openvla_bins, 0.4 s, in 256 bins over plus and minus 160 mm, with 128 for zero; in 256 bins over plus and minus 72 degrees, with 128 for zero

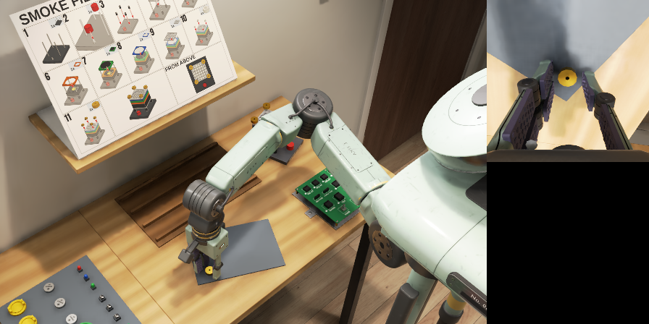R -82 252 1340, 0 70 71, 80 43 -42, 33. Base. Camera 1164, 1 -70 -71

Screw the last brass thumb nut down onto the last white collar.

128 129 129 128 127 128 32 128 128 128
